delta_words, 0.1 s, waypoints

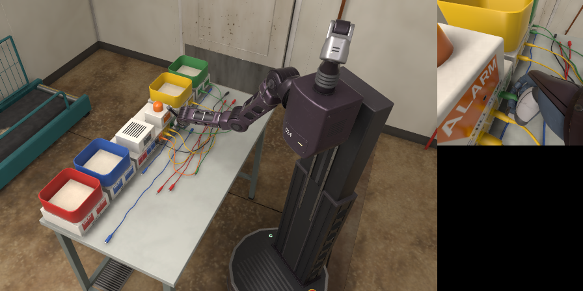R -173 1235 1373, -57 82 4, 41 24 88, 0, tips 10 33 88, 15 52 92, 5 38 53, -8 36 47, -18 35 43. Base. Camera 1262, 3 70 71, 100 -4 0

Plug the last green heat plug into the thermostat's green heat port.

R left 4 up 2 away 1 ccw 1 tipleft 1t508519487i506473481m500500500r500499500l500499501 B500500500
